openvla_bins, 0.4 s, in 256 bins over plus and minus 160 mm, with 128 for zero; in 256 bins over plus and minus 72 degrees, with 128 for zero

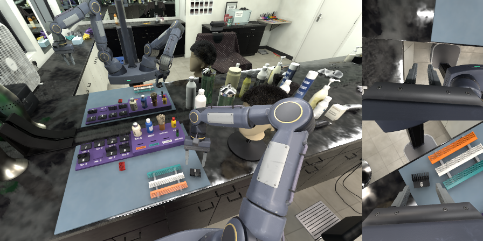R 64 193 700, -6 95 31, -99 -9 9, 64. L -485 276 349, 0 74 67, 96 -20 21, 25. Base. Camera 682, 0 -74 -67

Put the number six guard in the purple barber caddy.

130 132 129 128 125 125 149 128 128 128 128 128 128 58 128 128 128
